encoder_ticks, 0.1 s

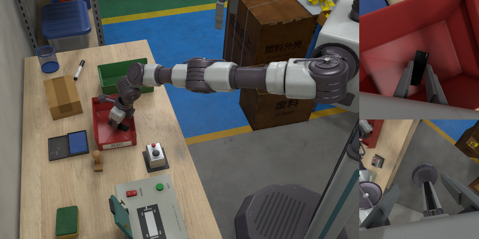R joints 136 3 -101 88 -84 46 173, 446 14 428, 0 0 -100, 0 -100 0, 104. L joints 77 8 -133 13 -40 28 128, 749 292 12, 34 3 -94, 10 -100 1, 27. Torso joints 752. Camera 34 1050 1066, 35 -61 -71, -87 -49 0
3593,2078,903,3048,1089,2569,4018,104,2921,2140,529,2201,1594,2363,3505,27,752

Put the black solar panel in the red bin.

3593,2078,903,3048,1089,2569,4017,104,2921,2142,533,2203,1594,2362,3498,39,752
